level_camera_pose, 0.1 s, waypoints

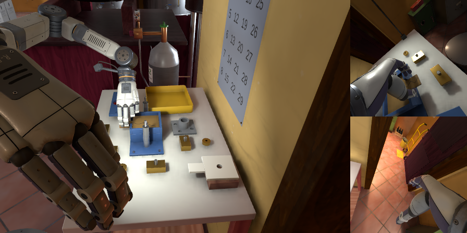R -102 200 177, 0 100 0, 92 0 -38, 96, tips 15 -12 123, 21 106 124, 4 106 125, -13 107 122, -28 104 102. L -171 523 752, 0 100 0, -10 0 99, 45, tips 15 -17 124, 24 -77 125, 6 -77 125, -10 -40 66, -22 -39 60. Base. Camera 598, 2 56 83, 100 -3 0
R475550294500600500592500462096t500500500i500500500m500500500r500500500l500500500 L457631438500600500490500599045t500500500i500500500m500500500r500500500l500500500 B500500500

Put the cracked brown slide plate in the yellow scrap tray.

R475550295 L457635438500600500490500599045i500501500l501500500
